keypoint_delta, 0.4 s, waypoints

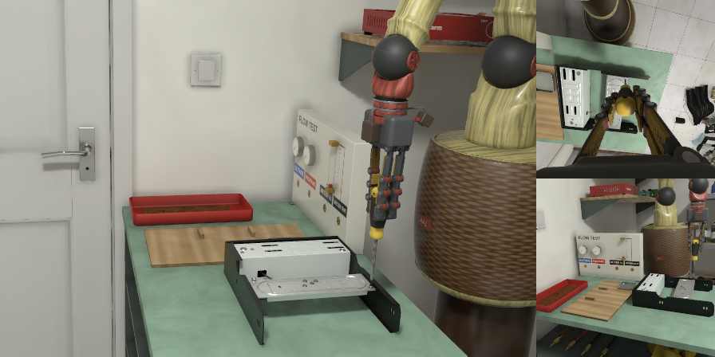R 232 391 1225, -1 100 -1, 44 0 -90, 31. Camera 620, 1 27 96, 100 -5 0

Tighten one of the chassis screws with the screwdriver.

R501504501508499494492499507
